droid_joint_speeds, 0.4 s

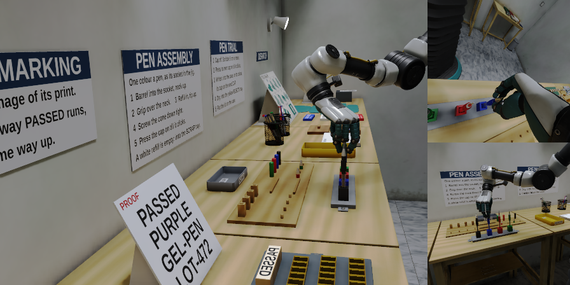R joints 35 23 67 58 -106 -88, 496 -318 129, 0 0 -100, 3 100 0, 7, tips 15 35 124, 24 58 125, 6 57 125, -10 40 66, -21 39 60. Torso joints 457. Base. Camera 1478 355 394, -62 -76 -20, -77 64 -5

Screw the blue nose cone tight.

[-0.18, 0.07, 0.27, 0.10, 0.22, 0.42, 1.00, 0.000, 0.003, 0.001, -0.002, -0.007, 0.001, 0.000, -0.006, 0.002, 0.000, 0.000, 0.000, 0.000, 0.000, 0.000, 0.000, 0.000, 0.000, 0.000]
